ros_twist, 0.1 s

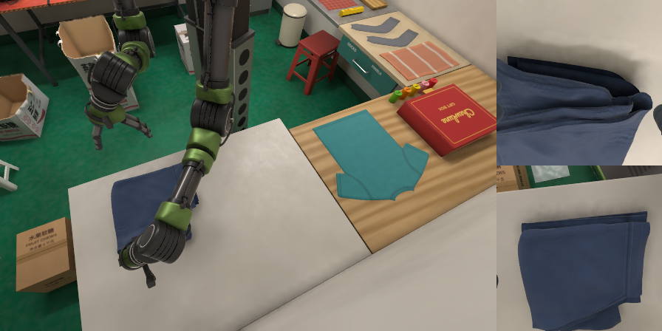R 396 63 257, 0 0 -100, -90 45 0, 126, tips 0 -75 146, 12 74 147, -12 74 147. L 574 344 129, -5 -24 -97, 89 -45 6, 121, tips 0 69 146, 12 -69 147, -12 -69 147. Base. Camera 504 617 865, -41 -28 -87, -63 77 5

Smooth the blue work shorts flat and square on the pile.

right_twist: {linear: {x: 0.000, y: 0.000, z: 0.000}, angular: {x: 0.00, y: 0.00, z: 0.00}}
right_gripper: {position: 0.126}
right_thumb: {thumb_x: 0.000, thumb_y: 0.000, thumb_z: 0.000}
right_index: {index_x: 0.000, index_y: 0.000, index_z: 0.000}
right_middle: {middle_x: 0.000, middle_y: 0.000, middle_z: 0.000}
left_twist: {linear: {x: 0.021, y: -0.075, z: -0.044}, angular: {x: 0.15, y: -0.33, z: -0.01}}
left_gripper: {position: 0.113}
left_thumb: {thumb_x: 0.000, thumb_y: -0.037, thumb_z: 0.018}
left_index: {index_x: 0.000, index_y: 0.026, index_z: 0.015}
left_middle: {middle_x: 0.000, middle_y: 0.026, middle_z: 0.015}
cmd_vel: {linear: {x: 0.000, y: 0.000}, angular: {z: 0.00}}
